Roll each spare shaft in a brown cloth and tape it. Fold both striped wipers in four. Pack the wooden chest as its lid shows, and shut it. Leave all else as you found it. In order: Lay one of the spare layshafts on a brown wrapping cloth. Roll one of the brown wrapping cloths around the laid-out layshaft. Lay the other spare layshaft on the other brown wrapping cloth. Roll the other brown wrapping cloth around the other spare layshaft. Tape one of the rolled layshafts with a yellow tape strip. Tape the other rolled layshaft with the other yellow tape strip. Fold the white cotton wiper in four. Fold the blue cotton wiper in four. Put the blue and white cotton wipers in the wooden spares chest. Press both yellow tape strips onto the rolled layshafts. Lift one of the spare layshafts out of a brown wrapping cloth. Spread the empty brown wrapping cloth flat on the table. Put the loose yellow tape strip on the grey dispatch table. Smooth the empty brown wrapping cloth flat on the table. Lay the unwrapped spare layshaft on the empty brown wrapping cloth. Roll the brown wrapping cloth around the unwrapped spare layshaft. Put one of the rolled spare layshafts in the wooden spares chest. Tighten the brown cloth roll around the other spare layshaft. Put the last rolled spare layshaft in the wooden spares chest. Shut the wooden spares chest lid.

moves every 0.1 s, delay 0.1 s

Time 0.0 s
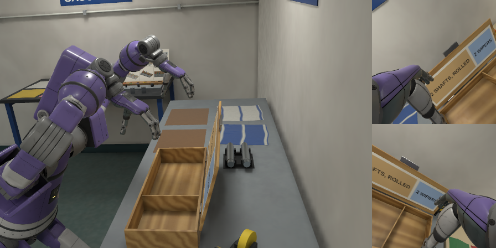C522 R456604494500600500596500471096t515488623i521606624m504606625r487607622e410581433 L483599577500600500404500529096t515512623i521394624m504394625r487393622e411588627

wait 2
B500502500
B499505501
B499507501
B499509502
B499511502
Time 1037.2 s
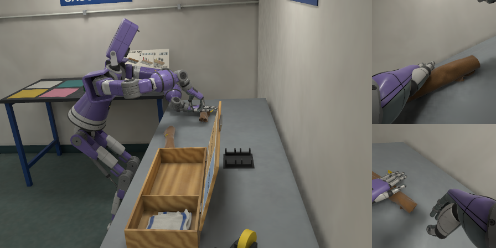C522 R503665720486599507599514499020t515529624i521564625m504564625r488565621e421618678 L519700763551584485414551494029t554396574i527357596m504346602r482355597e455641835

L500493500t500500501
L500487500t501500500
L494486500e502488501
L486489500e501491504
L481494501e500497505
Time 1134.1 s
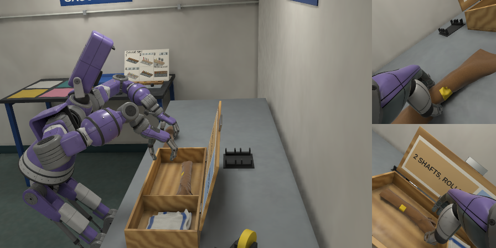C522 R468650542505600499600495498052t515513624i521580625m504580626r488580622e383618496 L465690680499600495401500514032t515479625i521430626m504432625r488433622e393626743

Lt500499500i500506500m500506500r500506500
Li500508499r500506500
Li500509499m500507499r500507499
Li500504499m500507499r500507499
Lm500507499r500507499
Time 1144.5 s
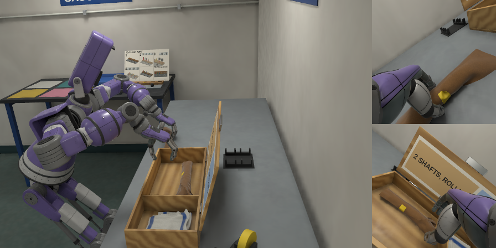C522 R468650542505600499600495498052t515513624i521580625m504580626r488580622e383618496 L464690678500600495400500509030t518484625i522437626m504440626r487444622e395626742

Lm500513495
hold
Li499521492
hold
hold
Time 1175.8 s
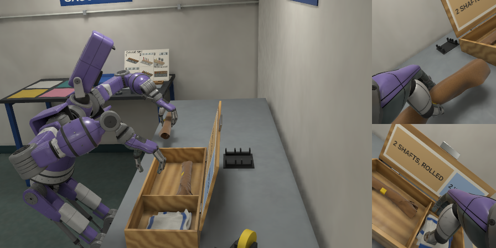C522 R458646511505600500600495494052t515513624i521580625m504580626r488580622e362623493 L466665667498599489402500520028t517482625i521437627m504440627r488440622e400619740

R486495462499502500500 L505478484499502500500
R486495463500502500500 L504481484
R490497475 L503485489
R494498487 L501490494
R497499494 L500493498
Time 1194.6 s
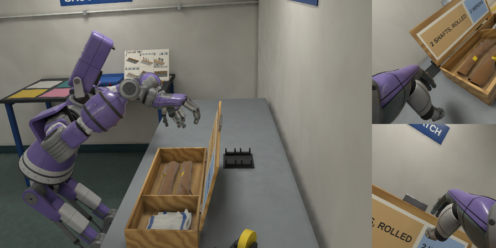C522 R496604515548588503587453484036t515522624i521572626m504572625r488573622e390612500 L474653633504600493410507543052t515487624i521420625m504419625r487420622e430622719

R525498513501501497500 L502502524500503499500
R526500512500501498500 L502503524499503500500
R526500513e521492512 L502502524499503500500
R525500513 L502502523500503500500
R523499512500500500500 L501502521500503500500
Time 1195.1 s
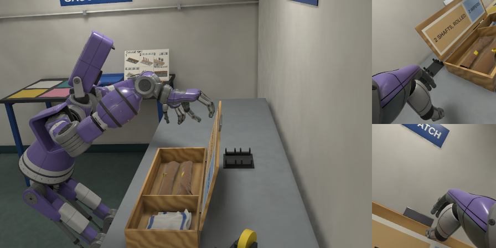C522 R510603522552585504584450481036t515522624i521572626m504572625r488573622e401610505 L474654645505600492412508548052t515487624i521420625m504419625r487420622e420623728

R520499510 L501502518499502500500
R516500507 L501502514499502500500
R511500505 L501502510
R506500502 L501501505
hold
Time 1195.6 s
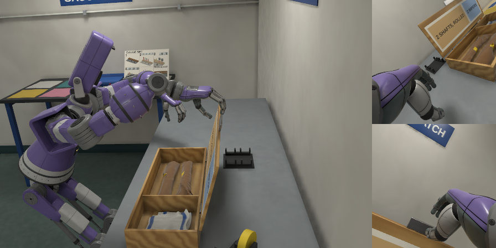C522 R519602527552585504584450481036t515522624i521572626m504572625r488573622e408608511 L475655654505599491414509551052t515487624i521420625m504419625r487420622e413624734

L500500500
hold
R500501500
R502503500500500501500
R504507499500500502500
R506512499501499504500
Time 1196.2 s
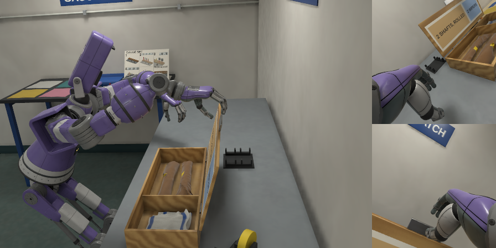C522 R519603527552586504584450481036t515522624i521572626m504572625r488573622e409608512 L475655654504599491414509551052t515487624i521420625m504419625r487420622e413625734

R507516499501499505500
R505517499501499506500
R503516500501499507500
R501513500501500506500
R501509500501500504500
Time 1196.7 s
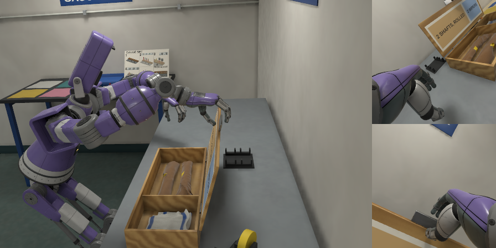C522 R522611527543590505589458482036t515522624i521572626m504572625r488573622e412609514 L475655654504599491414509551052t515487624i521420625m504419625r487420622e413625734

R500505500
hold
hold
hold
Rt500503500i500497500m500497500r500497500
Rt500509500i500491500m500492500r500491500
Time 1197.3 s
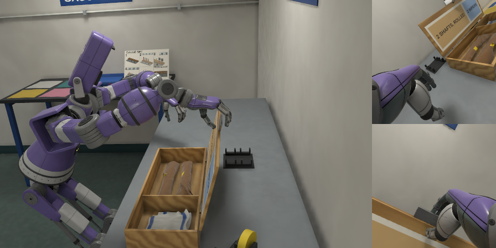C522 R522613527540591506590462482035t515522624i521572626m504572625r488573622e413609515 L475655654504599491414509551052t515487624i521420625m504419625r487420622e413625734

Rt500506500i500493500m500494500r500494500
Rt500506499i500497499m500499500r500494500
Rt500501500i500497500m500498500
Rt500504500i500495500m500495500r500495500
Ri500496500m500495500
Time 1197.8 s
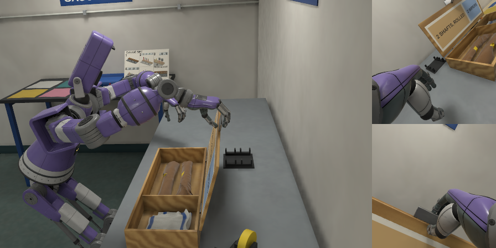C522 R522613527540591506590462482021t515529624i521564625m504566625r488564622e413609515 L475655654504599491414509551052t515487624i521420625m504419625r487420622e413625734

Rt500499500i500499500m500499500
Rt500505499i500497499m500499499r500495500
Rt501509498i500495499m500498499r500498500
Rr500499499
Rr500497499
Ri500496499m500499500r500497499
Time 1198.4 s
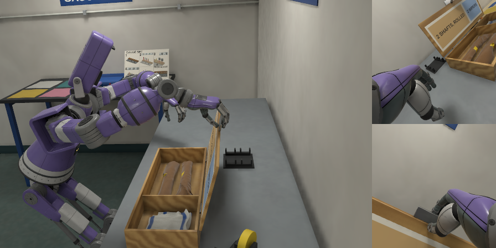C522 R522613527540591506591462482011t515534624i521559625m504561624r487561622e413609515 L475655654504599491414509551052t515487624i521420625m504419625r487420622e413625734

Rm500499500
hold
Rt500506498
Rt500505498i499497499
hold
Rt500504499
Rt501507498i500496499
R498500500m500499500
R495499500500500499500
R490497501501500498500
R487497502501500497500
R484497502501499497500t500505499
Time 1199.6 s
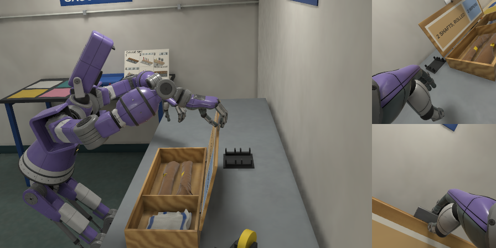C522 R519612527541591507590460481009t515535623i521558625m504560625r487560622e410610512 L475655654504599491414509551052t515487624i521420625m504419625r487420622e413625734

R482497502501499497500
R481498502502499497500
R481498502502499497500
R481499502502499497500t500502500i500498500
R481499502502499496500t500501500
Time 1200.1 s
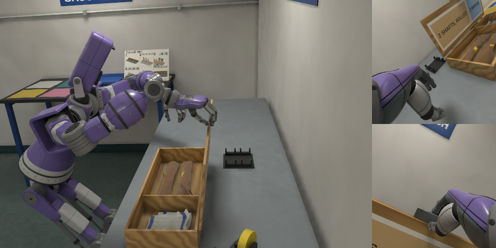C522 R511611528546588510588456482007t515537623i521558625m504559625r487560622e403612506 L475655654504599491414509551052t515487624i521420625m504419625r487420622e413625734

R481500502501499496500i500499500r500499500
R482501502501499497500t500500501
R482501502502499497500t500499500
R482501502502499497500
R481502502501498497500m500500501
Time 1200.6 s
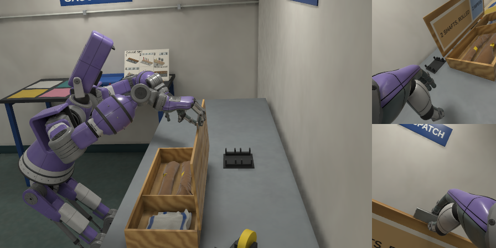C522 R501611529552585513585451482008t515536624i521558625m504559625r487559622e392615500 L475655654504599491414509551052t515487624i521420625m504419625r487420622e413625734

R481503503501498497500
R482503503501498497500r500499500
R482503503501498497500
R484504502501498497500t500500501
R486504502501498497500t500498501i500503500m500501500r500503500
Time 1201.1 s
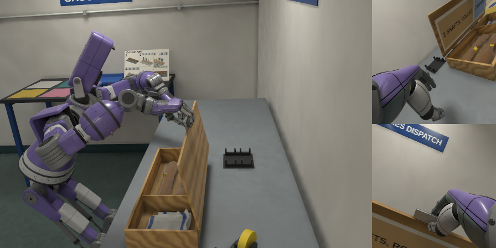C522 R492612530556581516583447483009t515535624i521557625m504559626r487558622e384618497 L475655654504599491414509551052t515487624i521420625m504419625r487420622e413625734

R490503501
R493502501501499499500
hold
hold
hold
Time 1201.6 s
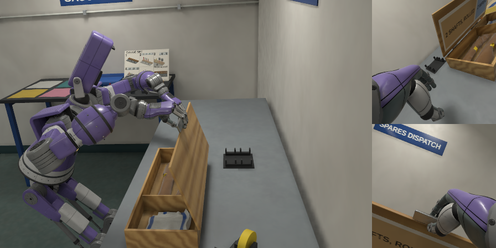C522 R487613531558579518581444484013t515532625i521560625m504560626r487561622e378620495 L475655654504599491414509551052t515487624i521420625m504419625r487420622e413625734

hold
Rt500501499
R499501500t500502499
R496502500500500499500
R493503501500499498500
R489504501500499498500t500502500
R486505502501498498500
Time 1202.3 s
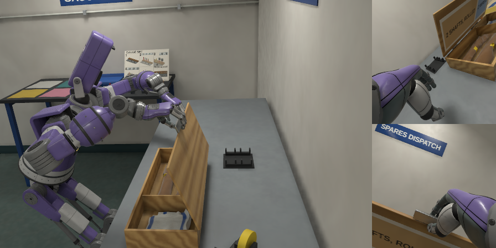C522 R485614531559578519581443485013t515533624i521560625m504560626r487561622e376621495 L475655654504599491414509551052t515487624i521420625m504419625r487420622e413625734

R484506502501498497500
R483507502500498496500
R483508502500498496500
R483509502501497497500t500503500
R483510502501497497500
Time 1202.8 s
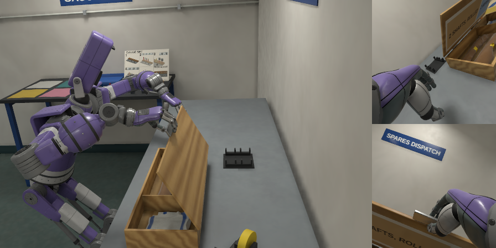C522 R477617532563574521577438487013t515532625i521560625m504560626r487561622e365623493 L475655654504599491414509551052t515487624i521420625m504419625r487420622e413625734

R484510502500497497500t500503499
R485510502500497497500t500503499
R485511502500497497500
R485511502500497496500
R485511502500497496500
